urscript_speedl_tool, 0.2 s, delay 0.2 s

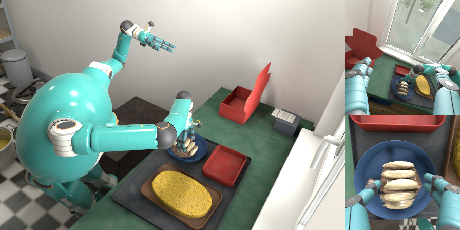R 124 925 972, 14 98 -15, -47 -6 -88, 90, tips 0 -54 146, 12 53 147, -12 53 147. L -3 576 1245, 82 18 -54, -46 -34 -82, 126, tips 0 75 145, 12 -74 147, -12 -74 147. Base. Camera 986, 4 62 79, 100 -6 0

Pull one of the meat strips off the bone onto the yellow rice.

speedl(in_tool([-0.003, -0.008, -0.002, 0.00, -0.01, -0.07]), a=5) # right
rq_move(71) # right
set_thumb([0.000, 0.000, 0.000]) # right
set_index([0.000, 0.000, 0.000]) # right
set_middle([0.000, 0.000, 0.000]) # right
speedl(in_tool([0.000, 0.000, 0.000, 0.00, 0.00, 0.00]), a=5) # left
rq_move(0) # left
set_thumb([0.000, 0.000, 0.000]) # left
set_index([0.000, 0.000, 0.000]) # left
set_middle([0.000, 0.000, 0.000]) # left
set_base([0.000, 0.000, 0.00])
